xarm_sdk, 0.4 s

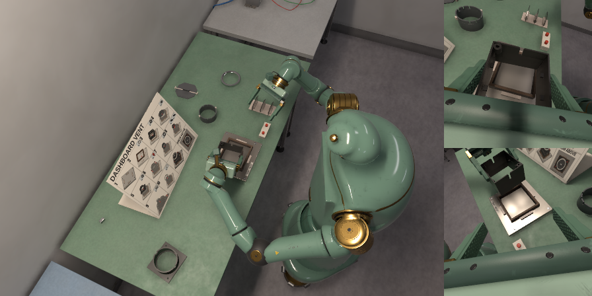R 379 -295 178, 53 63 -57, 76 -65 0, 110. L 500 -99 123, -18 -82 -54, -97 22 -1, 100. Base. Camera 407 577 1406, 8 -48 -87, -99 -9 -4
right.set_servo_cartesian([379.2, -295.3, 178.2, -179.8, -55.1, 49.6])
right.set_gripper_position(850)
left.set_servo_cartesian([499.7, -98.8, 123.3, -179.4, -57.5, -103.4])
left.set_gripper_position(769)
base.move(0.0, 0.0, 0.0)

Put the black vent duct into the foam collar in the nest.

right.set_servo_cartesian([379.5, -295.3, 178.1, -179.9, -55.1, 49.6])
left.set_servo_cartesian([490.8, -108.1, 99.0, -179.4, -57.4, -108.4])
left.set_gripper_position(624)
base.move(-0.1, 0.0, 0.0)
